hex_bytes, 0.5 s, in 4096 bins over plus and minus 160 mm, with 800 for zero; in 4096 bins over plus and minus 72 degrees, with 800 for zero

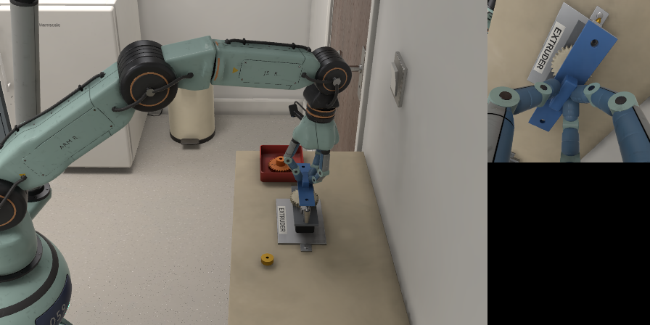R 138 765 1101, -10 100 2, 100 10 -1, 9, tips 0 -18 146, 6 7 145, -7 7 144. Base. Camera 890, 0 55 83, 100 0 0

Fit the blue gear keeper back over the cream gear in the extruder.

7FD8088477FC7F37FDFF5800800800800800800800800800800800800
